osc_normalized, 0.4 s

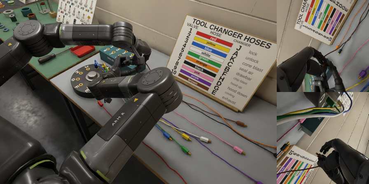R 607 -78 150, 77 -64 0, 64 77 0, 30, tips 15 24 125, 24 69 126, 6 70 125, -10 40 65, -22 40 58. L 612 -86 164, 15 30 -94, -89 45 0, 8, tips 14 -35 124, 24 -58 126, 6 -56 125, -10 -43 56, -22 -42 51. Base. Camera 53 -390 645, 60 33 -73, 49 -87 0

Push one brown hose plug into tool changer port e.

[-0.041, 0.034, -0.002, 0.000, 0.000, 0.000, 0.37, 0.000, 0.000, 0.000, 0.000, 0.000, 0.000, 0.000, 0.000, 0.000, 0.000, 0.000, 0.000, 0.004, -0.006, 0.008, 0.001, 0.001, 0.048, 0.000, 0.000, 0.000, 1.00, 0.000, 0.000, 0.000, 0.000, 0.000, 0.000, 0.000, 0.000, 0.000, 0.000, 0.000, 0.000, 0.000, 0.000, 0.000, 0.000, 0.000, 0.000]
